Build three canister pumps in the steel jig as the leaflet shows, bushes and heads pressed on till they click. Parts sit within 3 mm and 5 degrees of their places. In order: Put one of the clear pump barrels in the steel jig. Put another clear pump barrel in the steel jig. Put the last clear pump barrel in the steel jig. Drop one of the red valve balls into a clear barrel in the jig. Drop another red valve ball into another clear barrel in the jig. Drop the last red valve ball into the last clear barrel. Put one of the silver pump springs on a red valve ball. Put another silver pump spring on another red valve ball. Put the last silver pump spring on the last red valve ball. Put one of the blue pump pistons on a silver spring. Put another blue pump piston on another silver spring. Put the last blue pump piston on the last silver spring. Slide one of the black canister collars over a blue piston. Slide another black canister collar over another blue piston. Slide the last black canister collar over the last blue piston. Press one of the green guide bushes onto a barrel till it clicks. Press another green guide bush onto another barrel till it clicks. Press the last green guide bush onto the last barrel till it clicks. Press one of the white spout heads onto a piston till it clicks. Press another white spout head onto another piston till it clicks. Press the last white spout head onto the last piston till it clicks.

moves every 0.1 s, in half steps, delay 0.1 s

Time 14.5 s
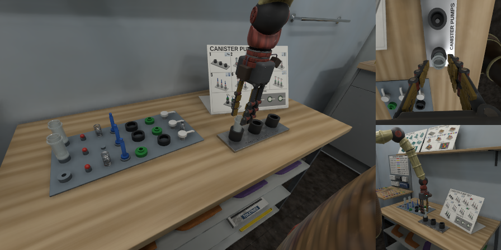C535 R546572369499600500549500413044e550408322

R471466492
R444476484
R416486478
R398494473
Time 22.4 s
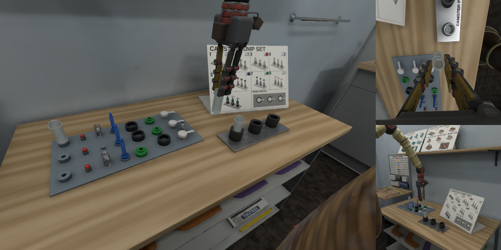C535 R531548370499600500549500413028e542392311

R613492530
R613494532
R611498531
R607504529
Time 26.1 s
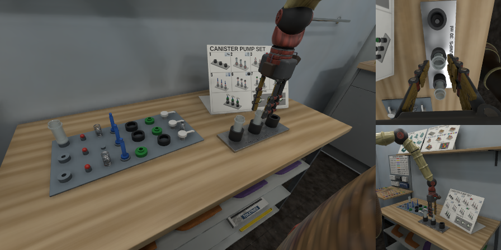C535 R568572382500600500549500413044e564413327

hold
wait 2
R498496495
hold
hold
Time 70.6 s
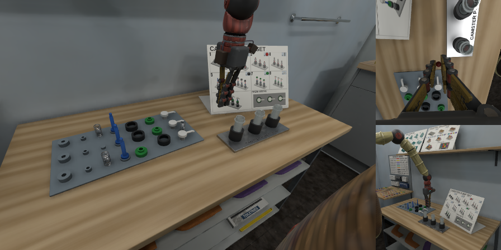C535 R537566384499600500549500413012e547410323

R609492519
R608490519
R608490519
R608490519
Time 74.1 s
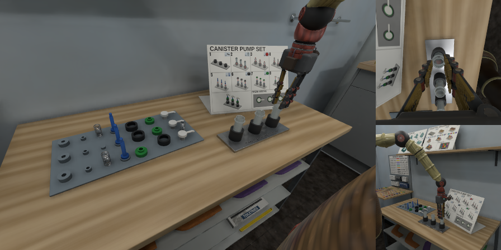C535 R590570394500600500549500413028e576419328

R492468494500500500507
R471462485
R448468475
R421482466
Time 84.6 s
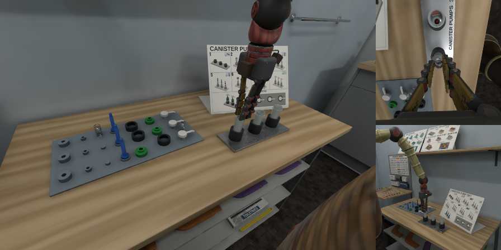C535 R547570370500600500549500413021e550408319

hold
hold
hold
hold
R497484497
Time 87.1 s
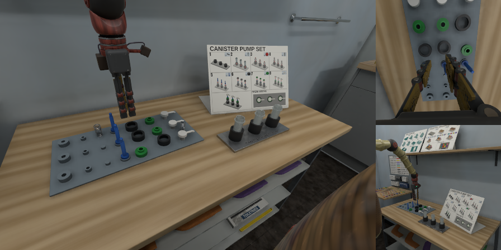C535 R447570366501600500549499413035e493423310

R399502495
R414514497
R434528497
R462534497
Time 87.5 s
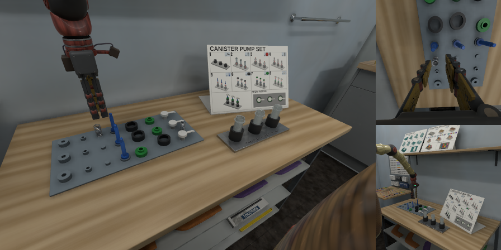C535 R428574366501600500549499413035e484434309

R487530499
R502516501
hold
R503494499
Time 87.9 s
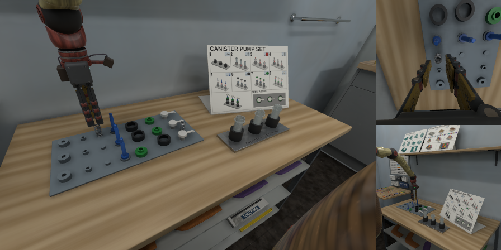C535 R426578366500600500549500413035e482438309

hold
hold
hold
hold
R505494498
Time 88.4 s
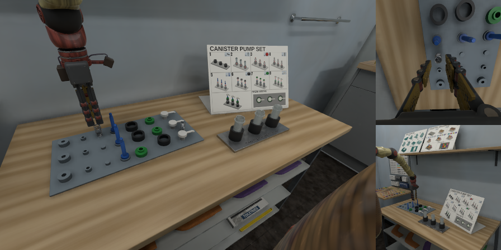C535 R426578366500600500549500413035e482438309

hold
hold
hold
R503510499
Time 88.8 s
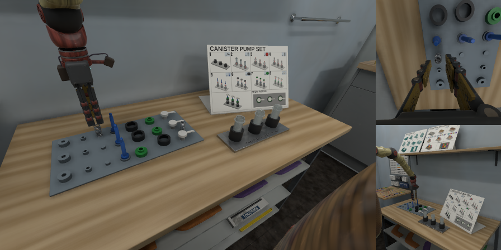C535 R426578366500600500549500413035e482438309

R503524499
R503534499
R502528501
R503516499
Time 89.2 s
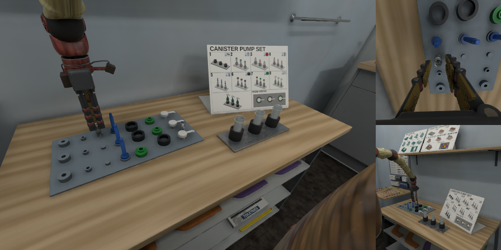C535 R426585366501600500549499413035e481444310

hold
hold
R503494497502500501482
hold
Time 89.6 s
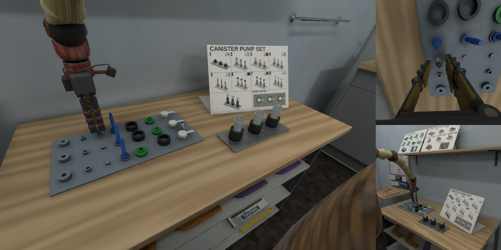C535 R426585366500600501549500413035e481444310

hold
hold
R503496499
hold
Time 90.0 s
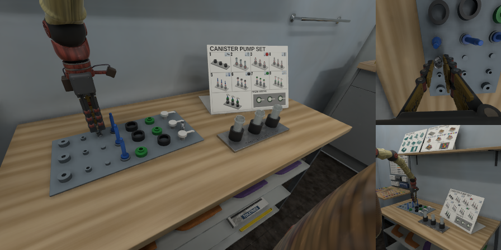C535 R426585366500600501549500413020e481444310

R503494499
R503482499
R503466499
R503440497
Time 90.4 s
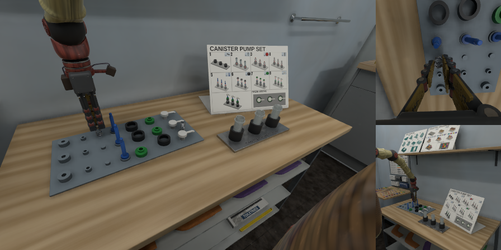C535 R426582366500600501549501413019e482441310

R506420496
R509402500
R520404500
R549426504498500499500
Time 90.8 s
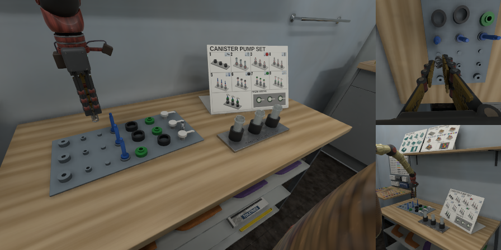C535 R427565366500600501549501413019e485427307

R578456506
R601480509
R609490510
R613496510
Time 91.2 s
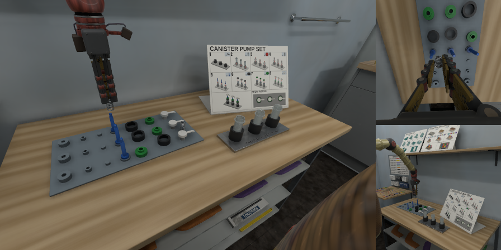C535 R446559368500600500549501413019e496416308

R614496508
R614494508
R614494508
R613494510
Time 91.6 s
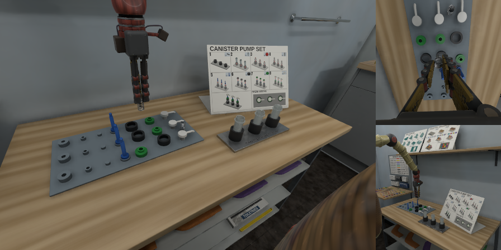C535 R473559371499600500549501413019e508410311

R613496510
R613496510
R613496510
R613494510
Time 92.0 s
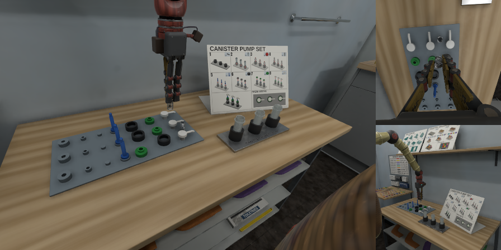C535 R493559373499600500549500413019e521406313

R613494510
R614496508
R614496508
R613494510
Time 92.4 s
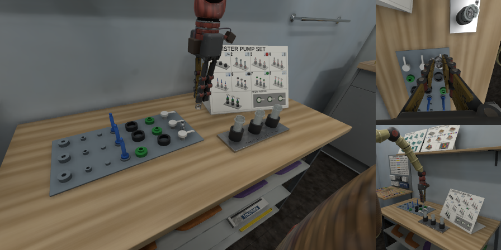C535 R520558376499600500549500413019e534403315

R613496512
R613496510
R613496510
R613494510
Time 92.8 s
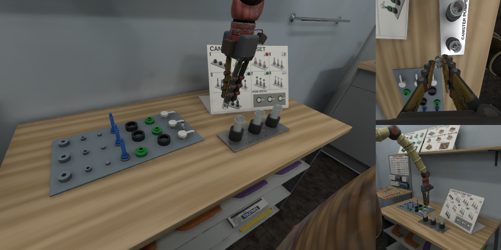C535 R540558379499600500549500413019e547403317

R611494511
R607494510
R597496508
R572496505
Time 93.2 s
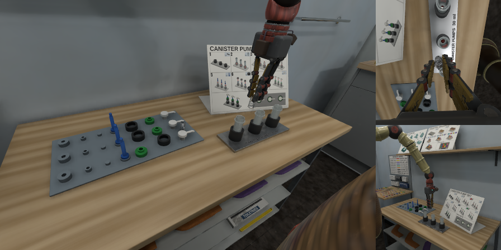C535 R563558381499600500549501413019e560403318

R545496502
R520496500
hold
hold
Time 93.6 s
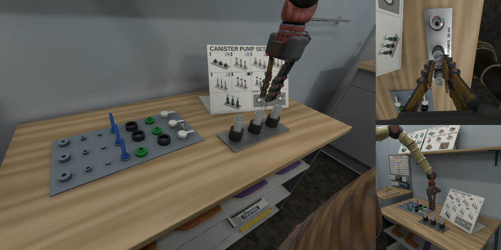C535 R569558382500600500549500413019e564404318

hold
hold
R497496497
hold
hold
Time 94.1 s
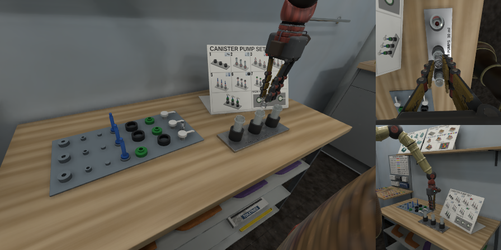C535 R569558382500600500549500413019e563404318

R496496498
hold
hold
R499506497
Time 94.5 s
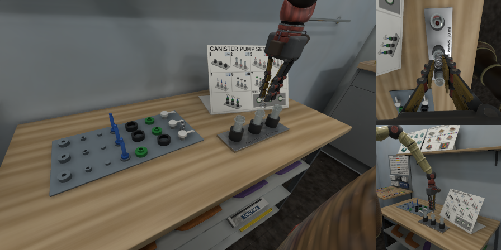C535 R569558382500600500549500413019e563404318

R500514496
R498524495
R499526497
R499530497
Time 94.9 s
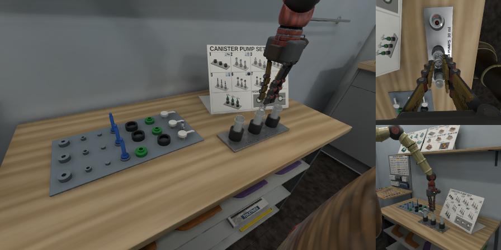C535 R568562382500600500549500413019e563407321

R498530499
R498526499
R499522497500500500515
R500510496
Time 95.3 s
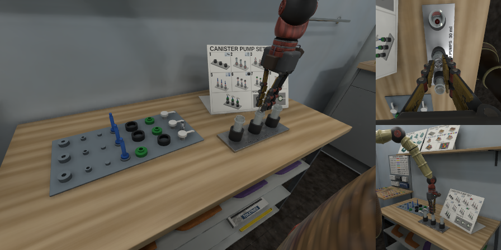C535 R568569382500600500549500413019e564412323

hold
hold
hold
hold
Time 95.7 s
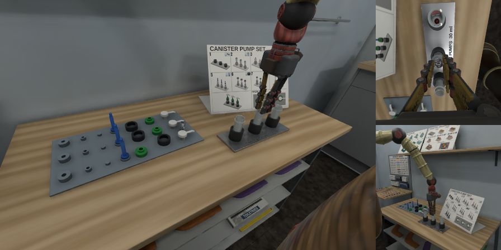C535 R569570382500600500549500413027e564412323

hold
hold
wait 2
R496484498
R493472497
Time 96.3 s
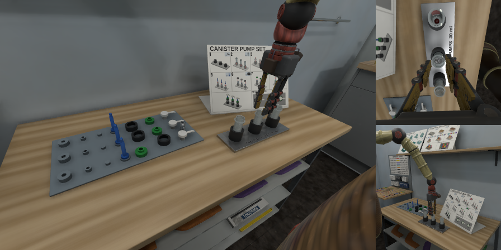C535 R569570382500600500549500413035e564412323

R476466496
R453470493
R426488494
R406504491
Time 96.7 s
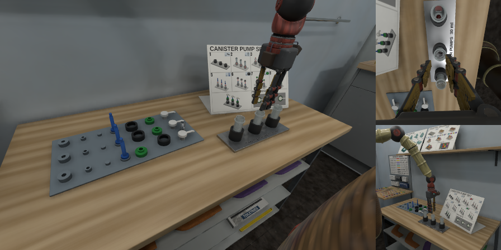C535 R560564381500600500549500413035e558408321

R396514489
R395514491
R397514490
R397514490
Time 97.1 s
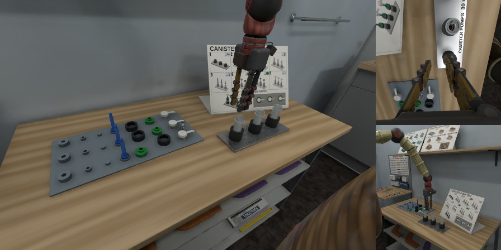C535 R540567380501600500549500413035e545410322

R397514490
R395514491
R395514491
R399514491
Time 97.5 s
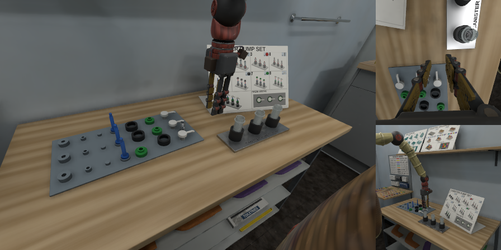C535 R518571378501600500549500413035e531414321

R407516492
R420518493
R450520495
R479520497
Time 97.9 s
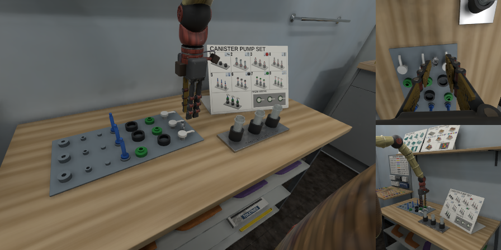C535 R499575376501600500549499413035e521419321

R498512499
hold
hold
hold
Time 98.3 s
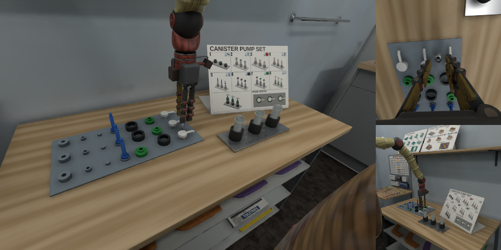C535 R498578376500600500549500413035e520420322

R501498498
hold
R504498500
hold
